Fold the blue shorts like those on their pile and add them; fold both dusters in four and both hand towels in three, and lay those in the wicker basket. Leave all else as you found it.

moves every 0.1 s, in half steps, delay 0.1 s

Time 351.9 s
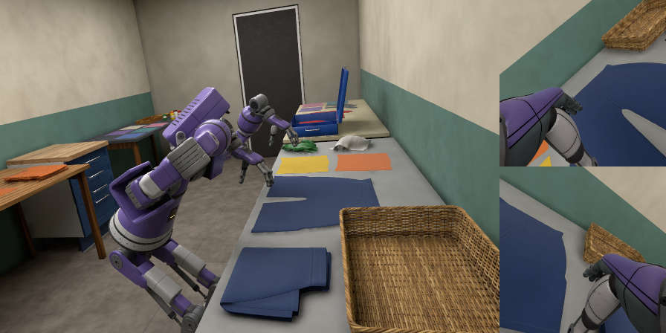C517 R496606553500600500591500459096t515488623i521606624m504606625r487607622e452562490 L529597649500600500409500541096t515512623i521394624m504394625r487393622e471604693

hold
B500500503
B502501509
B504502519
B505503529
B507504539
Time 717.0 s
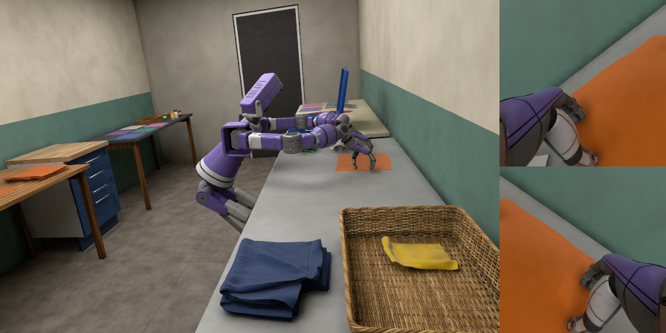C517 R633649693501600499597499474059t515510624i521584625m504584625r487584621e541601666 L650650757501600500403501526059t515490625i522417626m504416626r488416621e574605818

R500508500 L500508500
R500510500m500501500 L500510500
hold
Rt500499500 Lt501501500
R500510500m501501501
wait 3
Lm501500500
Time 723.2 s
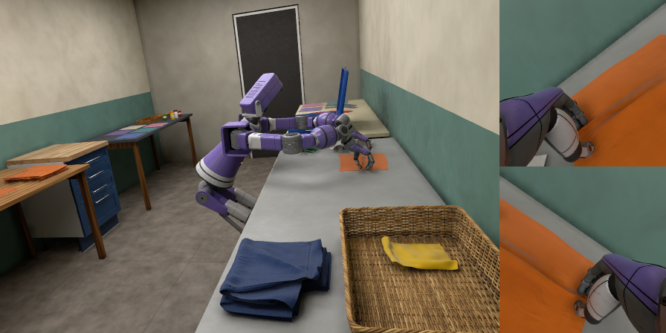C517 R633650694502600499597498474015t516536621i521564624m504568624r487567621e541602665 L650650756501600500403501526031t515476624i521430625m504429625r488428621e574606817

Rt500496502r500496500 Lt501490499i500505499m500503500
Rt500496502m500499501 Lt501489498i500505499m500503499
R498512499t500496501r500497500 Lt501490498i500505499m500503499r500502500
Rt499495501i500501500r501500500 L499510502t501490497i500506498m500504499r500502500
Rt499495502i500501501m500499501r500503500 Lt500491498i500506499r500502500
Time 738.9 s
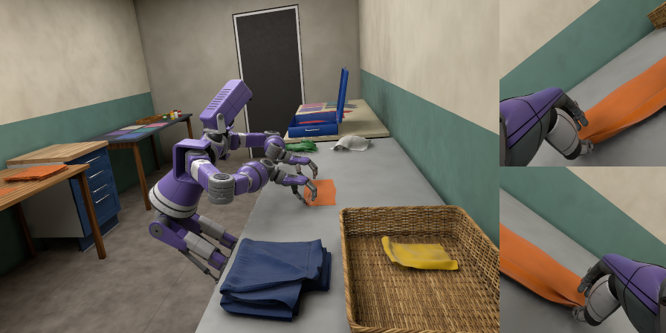C517 R547646599536593493591463483025t515527624i521567625m504567625r487568621e465606543 L559646663536593493409537517024t515473624i521434625m504434625r488433621e519612747

R497498501500500504500t500496500i500504500m500504500r500504500 L497500501501500503500t500505500i500495500m500495500r500495500
R492500503r500502500 L491500500500500504500t500502500i500498500m500498500r500498500
R482498505499500506500t501497500i500503500m500503500r500503500 L482498505501500507500t500504500i500497500m500496500r500497500e500490504
R473496505500500509500 L473496505502500510500m500498500e501486503
R468492507503500512500t500496500i500503500m500503500r500503500 L468492507503500512500t500504500i500496500m500497500r500497500
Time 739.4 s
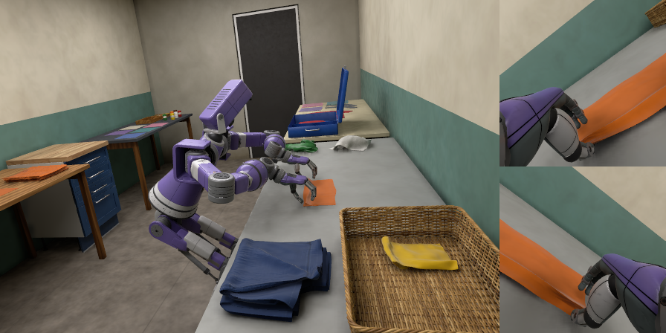C517 R545646599532594493593467483035t515522624i521572625m504572625r487573622e465605543 L557646664532595494407533517035t515478624i521428625m504428625r488428621e519611747

R466488507504502515500t500498500 L466488507502500514500
R471482506503502517500t500496500i500504500m500504500r500504500 L471482506504500515500t500504500i500496500m500496500r500496500
R475472506503502517500t500498500i500502500m500502500r500502500 L478472505503500517500i500498500m500498500
R482464505503502517500t500495500i500504500m500504500r500504500 L486464502503502517500t500504500i500497500m500496500r500496500
R485456504504502515500t500498500i500502500m500502500r500502500 L490458502503504517500m500498500r500498500
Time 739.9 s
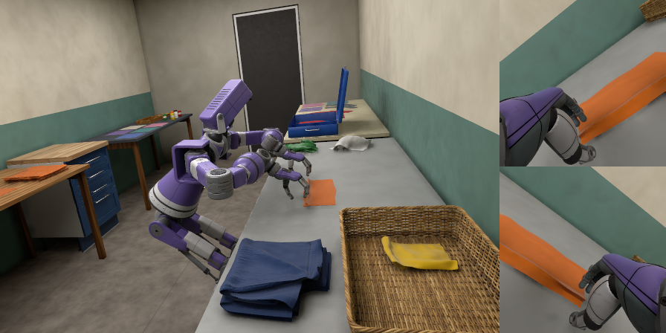C517 R536641601519598496596481481043t515518624i521576625m504576625r487577622e464601542 L549641665519598496404519518044t514483624i521424625m504424625r488423621e520607747

R485454504502504514500t500496500i500504500m500504500r500504500 L496454500502508514500t501504500i500496500m500496500r500497500
R485458504503506512500t500498500i500502500m500502500r500502500 L499456497501512512500t501502500i500498500m500498500e500468504
R488458508504508511500t500496500i500504500m500503500r500503500e513470506 L503458493502514510500t500503500i500497500m500497500r500497500
R490460508505508509500t500498500i500502500 L508458488502516510500t500502500
R491460511503508508500t500497500i500503500m500503500r500503500 L510460483502518510500t500503500i500497500m500497500r500497500
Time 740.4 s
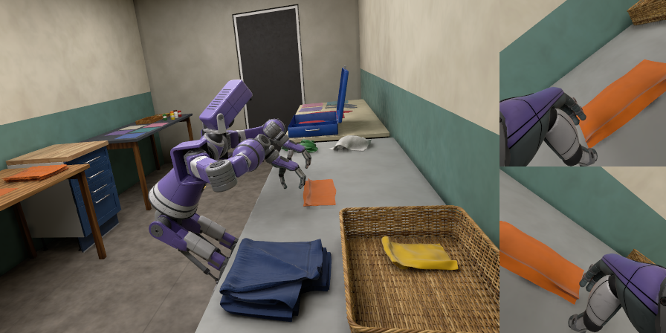C517 R532630603508600499597492476052t515513624i521581625m504580625r487581622e466594543 L548630664507600497404508528053t515487624i521420625m504419625r488419621e520599747

R492462512503510508500 L514462480502518510500
R493468510503508508500t500497500i500502500m500503500r500503500 L514468480501514507500t500502500i500498500m500498500r500497500
R496474509504506506500i500502500 L512474483500510504500t500502500i500498500m500498500
R498482505502504505500 L509482489501508503500
R500488504 L508488493501506503500
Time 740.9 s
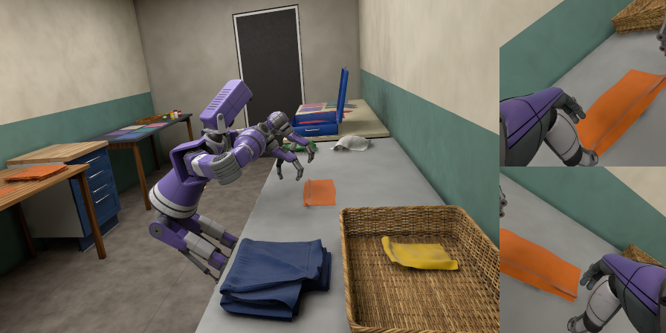C517 R530621605501600501595499469059t515510624i521584625m504584625r487585622e471588546 L551621660500600498408501540059t515490624i521416625m504416625r488415621e522595744

L504496495
hold
hold
hold
B504501500
B516505500
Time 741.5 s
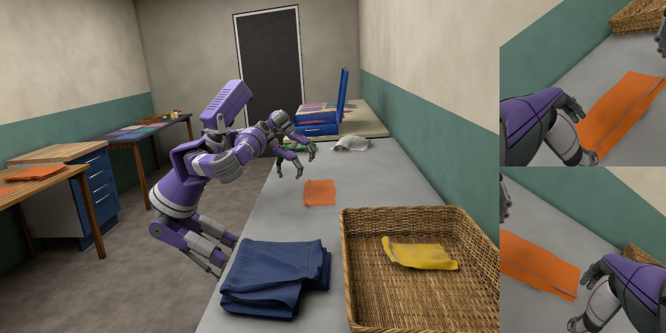C517 R530620606500600501595500468059t515510624i521584625m504584625r487585622e472587547 L551620659499600498409500542060t515491624i521416625m504416625r488415621e523594742

B531510499
B544514499
B549516499
B545515500
B536512500
